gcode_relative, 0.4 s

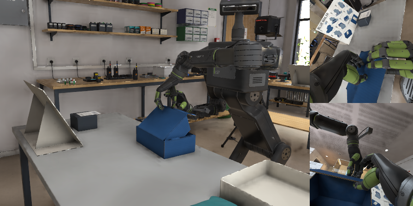R 385 -14 963, 87 48 -7, 15 -13 98, 61, tips 15 8 125, 21 84 125, 4 84 125, -12 84 121, -27 87 109. L 431 14 957, -11 7 -99, -80 58 13, 30, tips 15 -24 125, 21 -70 126, 4 -69 126, -12 -70 122, -28 -72 109. Base. Camera 1013 1016 1202, -45 -87 -20, -89 46 1

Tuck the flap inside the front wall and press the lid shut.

T1 G91 G1 X2.2 Y0.8 Z-8.8 A-0.2 B-0.1 C0.0 S58.7
T2 G91 G1 X0.0 Y0.0 Z0.0 A0.0 B0.0 C0.0 S28.4
T2 M100 (index) -0.3 1.1 -0.3
